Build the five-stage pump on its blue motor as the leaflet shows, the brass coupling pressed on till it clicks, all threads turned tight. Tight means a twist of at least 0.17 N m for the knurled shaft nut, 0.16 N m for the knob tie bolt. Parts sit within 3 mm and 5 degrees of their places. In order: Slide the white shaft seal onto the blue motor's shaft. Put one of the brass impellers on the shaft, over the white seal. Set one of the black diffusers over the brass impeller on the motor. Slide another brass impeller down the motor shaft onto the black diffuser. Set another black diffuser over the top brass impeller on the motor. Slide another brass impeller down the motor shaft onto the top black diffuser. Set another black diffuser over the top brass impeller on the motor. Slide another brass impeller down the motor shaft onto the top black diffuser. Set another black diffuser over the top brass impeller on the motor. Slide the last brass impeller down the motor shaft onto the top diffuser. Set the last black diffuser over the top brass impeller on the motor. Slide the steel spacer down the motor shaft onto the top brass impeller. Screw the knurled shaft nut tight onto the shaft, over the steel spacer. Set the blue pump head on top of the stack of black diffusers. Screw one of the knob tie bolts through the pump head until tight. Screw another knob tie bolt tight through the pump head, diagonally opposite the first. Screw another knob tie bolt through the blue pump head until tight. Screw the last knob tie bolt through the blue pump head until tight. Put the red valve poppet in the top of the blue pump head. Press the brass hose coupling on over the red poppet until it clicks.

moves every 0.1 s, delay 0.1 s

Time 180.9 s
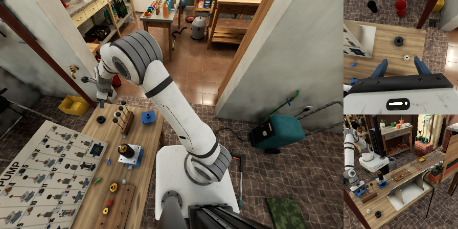C559 R385648361455589495489500599074e475545317

R455528496500492500500
R459534497500492500500
R465539497500492501500
R471544498500493501500
R479547499500493501500
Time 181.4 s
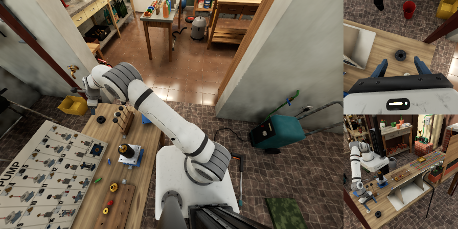C559 R364667359457590489475500597074e459570322

R487546499500493501500
R494536500500495501500
R498523500500497501500
R499511500
hold
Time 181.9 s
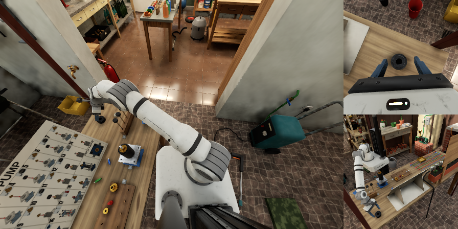C559 R360684359457589485467500594074e454585324

hold
R501500500
R501501500
R502507498
R503514496500499500500
R503520495
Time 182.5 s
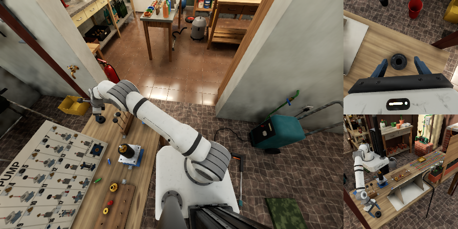C559 R361686358457589485467500594074e454586324

R502521497
R501518498
R500512499
R500506500
hold
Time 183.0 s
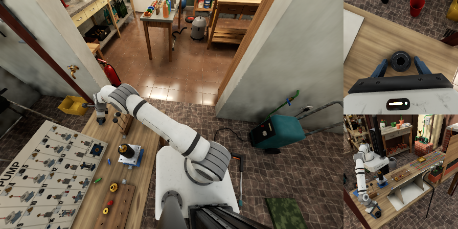C559 R361695357457589485466500594074e453591325

hold
hold
R500500500500500500495
hold
hold
R500499499500500500495
